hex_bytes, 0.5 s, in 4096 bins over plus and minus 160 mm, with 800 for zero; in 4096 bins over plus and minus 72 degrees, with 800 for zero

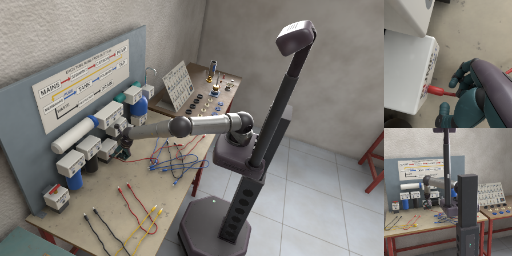R -304 1100 1030, -61 72 -34, 37 64 68, 16, tips 18 24 107, 17 68 107, 7 43 72, -10 41 64, -22 40 57. Base. Camera 1161, 9 62 78, 99 -14 0

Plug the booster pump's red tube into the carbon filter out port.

513AA03156559C09B7DC67F681A7F780D7E7802800800800800800800800800800800800800
